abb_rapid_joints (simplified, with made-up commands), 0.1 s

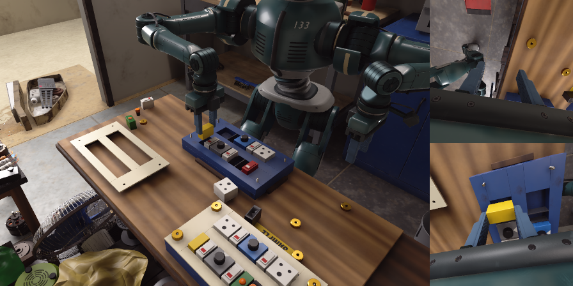R joints 93 29 -91 105 -88 89 -3, 424 -73 107, 1 0 -100, -98 19 -1, 44. L joints 129 83 -122 129 -83 92 -57, 328 341 136, 1 0 -100, 98 -20 0, 56. Torso joints 351. Base. Camera 1070 424 672, -64 -46 -61, -58 81 0
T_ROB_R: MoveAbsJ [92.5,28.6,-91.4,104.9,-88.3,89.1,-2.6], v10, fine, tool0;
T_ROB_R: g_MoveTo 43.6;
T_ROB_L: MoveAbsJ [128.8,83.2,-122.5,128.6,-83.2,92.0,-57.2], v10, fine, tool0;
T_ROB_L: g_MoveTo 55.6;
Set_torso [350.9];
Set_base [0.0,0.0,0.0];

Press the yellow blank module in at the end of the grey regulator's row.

T_ROB_R: MoveAbsJ [92.1,28.7,-91.6,104.9,-88.7,88.7,-2.7], v20, fine, tool0;
T_ROB_R: g_MoveTo 34.0;
